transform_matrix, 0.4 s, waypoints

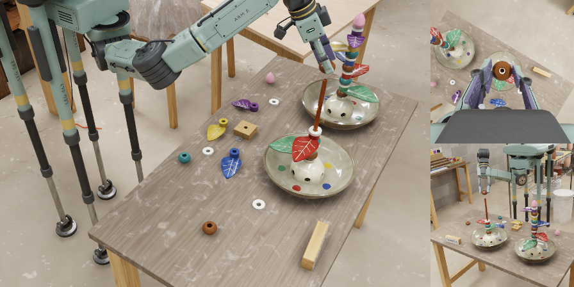R 861 114 406, 42 24 -87, 50 -87 0, 40. Base. Camera 1155 -851 998, -40 63 -67, 84 55 0
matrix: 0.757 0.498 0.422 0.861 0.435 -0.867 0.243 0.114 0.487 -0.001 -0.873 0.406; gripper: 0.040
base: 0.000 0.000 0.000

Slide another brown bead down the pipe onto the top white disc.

matrix: 0.757 0.498 0.422 0.862 0.435 -0.867 0.243 0.114 0.487 -0.001 -0.873 0.274; gripper: 0.035
